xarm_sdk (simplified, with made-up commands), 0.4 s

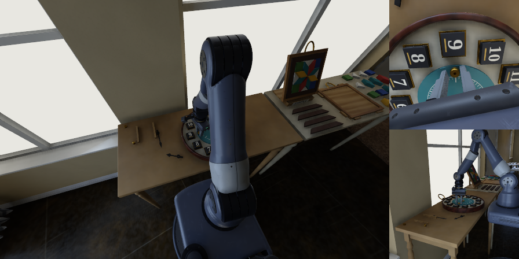R 452 -41 52, 0 1 -100, 97 23 0, 26. Base. Camera 10 131 734, 56 -18 -81, -30 -95 0
arm.set_servo_cartesian([451.6, -40.8, 51.9, 180.0, -0.3, 103.0])
arm.set_gripper_position(204)
base.move(0.0, 0.0, 0.0)

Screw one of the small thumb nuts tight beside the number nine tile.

arm.set_servo_cartesian([452.0, -40.9, 52.3, 179.7, 0.0, 155.0])
base.move(0.1, 0.2, 0.0)
